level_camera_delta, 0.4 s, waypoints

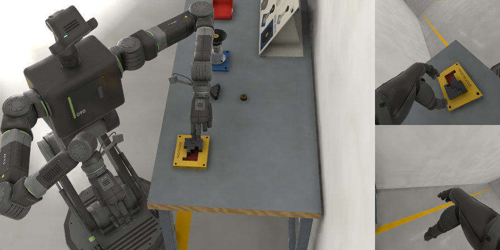R -293 1308 868, 0 100 0, 62 0 -79, 96, tips 15 -12 123, 21 106 124, 4 106 125, -13 107 122, -28 104 102. L -63 1446 1276, -1 100 0, 9 0 100, 64, tips 15 -7 124, 23 -86 125, 6 -87 125, -10 -41 65, -22 -39 59. Base. Camera 1552, -5 74 67, 100 7 0

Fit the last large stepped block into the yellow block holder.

R499501497500500500500 L499500498500500500499t500500500i500500500m500500500r500501501l500500500 B472528500
